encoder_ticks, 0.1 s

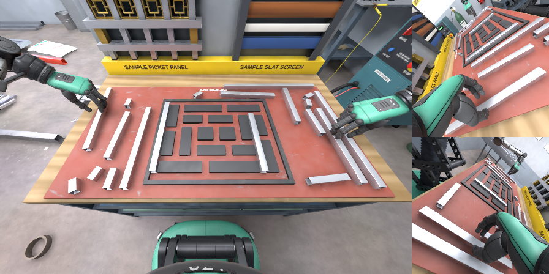R joints 82 84 -74 80 126 -86 -97, 451 -457 55, 0 0 -100, 2 100 0, 28, tips 15 25 124, 24 68 125, 6 69 126, -10 40 66, -21 39 60. L joints 68 50 -28 54 90 -100 -87, 572 420 55, 0 0 -100, -14 99 0, 30, tips 15 -25 124, 24 -70 125, 6 -70 125, -10 -40 66, -21 -39 59. Torso joints 143. Base. Head 0 41. Camera 193 0 426, 56 0 -83, 0 -100 0
2976,3003,1210,2958,3480,1069,944,28,15,25,124,24,68,125,6,69,126,-10,40,66,-21,39,60,2826,2618,1728,2665,3075,905,1059,30,15,-25,124,24,-70,125,6,-70,125,-10,-40,66,-21,-39,59,143,0,0,2048,2047,2516

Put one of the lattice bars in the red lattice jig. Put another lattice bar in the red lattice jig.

2971,3002,1208,2959,3480,1076,942,28,15,25,124,24,68,125,6,69,126,-10,40,66,-21,39,59,2821,2616,1728,2662,3074,910,1054,30,15,-25,124,24,-69,125,6,-69,125,-10,-40,66,-21,-39,59,143,0,0,2048,2048,2515
